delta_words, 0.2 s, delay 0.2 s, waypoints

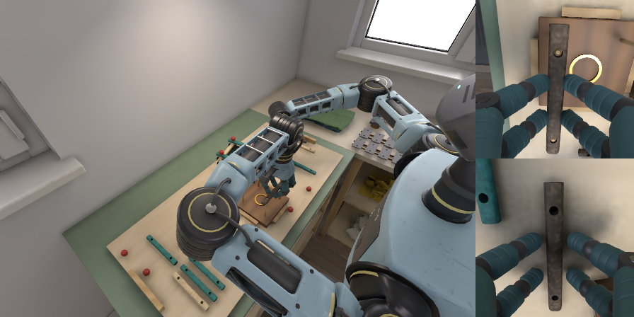R 141 650 678, 0 100 0, -64 1 -77, 21, tips 19 -18 131, 19 19 131, -19 19 131, -19 -19 131. L 113 552 449, 0 100 0, -79 0 61, 8, tips 18 13 131, 19 -11 131, -19 -12 131, -19 12 131. Base. Camera 681, 0 69 73, 100 1 0

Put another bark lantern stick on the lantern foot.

R down 3 near 1 tipaway 0 close 1t500500500i500501499m500501499r500499499 L down 70 cw 2 close 8t500488495i500519490m500519491r500481491 B500500500
